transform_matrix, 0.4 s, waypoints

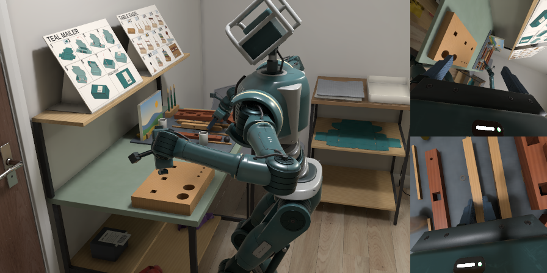R 397 -454 35, 59 0 -81, -1 -100 0, 19. L 309 357 273, 44 -75 -49, 24 -43 87, 110. Base. Camera -198 1459 835, 28 -87 -39, -95 -30 -3
right matrix: 0.811 -0.008 0.586 0.397 -0.007 -1.000 -0.004 -0.454 0.586 0.000 -0.811 0.035; gripper: 0.019
left matrix: 0.864 0.239 0.444 0.309 0.504 -0.432 -0.748 0.357 0.012 0.870 -0.493 0.273; gripper: 0.110
base: 0.000 0.000 0.000

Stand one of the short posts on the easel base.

right matrix: 0.811 -0.009 0.585 0.396 -0.007 -1.000 -0.005 -0.454 0.585 0.000 -0.811 0.047; gripper: 0.000
left matrix: 0.864 0.239 0.444 0.309 0.504 -0.432 -0.748 0.357 0.013 0.870 -0.493 0.273
